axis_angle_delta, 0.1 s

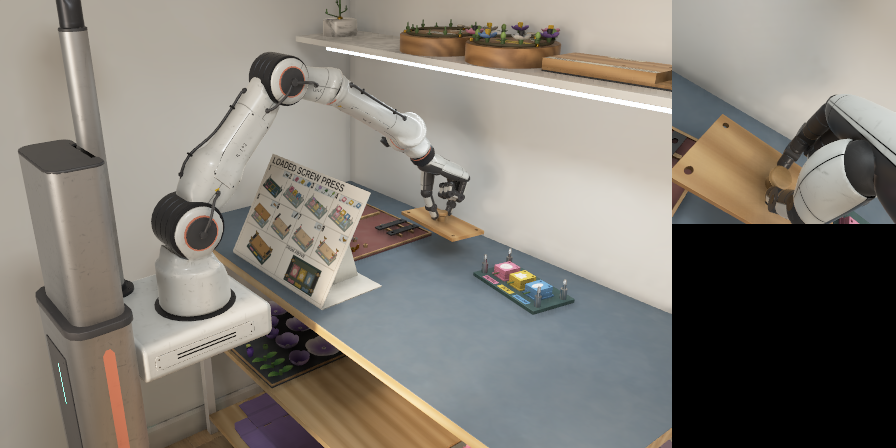R 816 -3 121, 5 0 -100, 99 -14 5, 11, tips 21 46 176, 22 93 178, 9 64 89, -15 61 79, -31 60 72. Base. Camera -478 -1168 799, 57 72 -38, 78 -62 -1

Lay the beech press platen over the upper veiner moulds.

position: -0.1 -5.3 0.1; rotation: -0.20 0.04 -0.98 1.3; gripper: 0.0; thumb: 0.3 2.8 -0.9; index: 0.4 -2.8 -0.9; middle: 0.0 0.0 0.0; ring: 0.0 0.0 0.0; little: 0.1 0.0 0.0
base: 0.0 0.0 0.0
